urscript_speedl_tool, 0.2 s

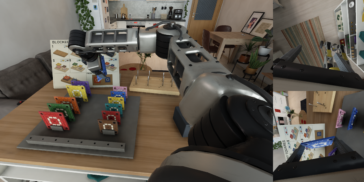R -168 249 580, 9 71 70, 23 67 -70, 97. L -397 206 -204, 0 100 0, 60 0 80, 110. Base. Head -53 34. Camera 447, 0 56 83, 100 0 0

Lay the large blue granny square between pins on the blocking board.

speedl(in_tool([0.221, -0.051, 0.106, -0.01, 0.04, 1.95]), a=5) # right
rq_move(53) # right
speedl(in_tool([0.000, 0.000, 0.000, 0.00, 0.00, 0.00]), a=5) # left
rq_move(0) # left
set_base([0.000, 0.000, 0.00])
set_head([0.00, 0.00])
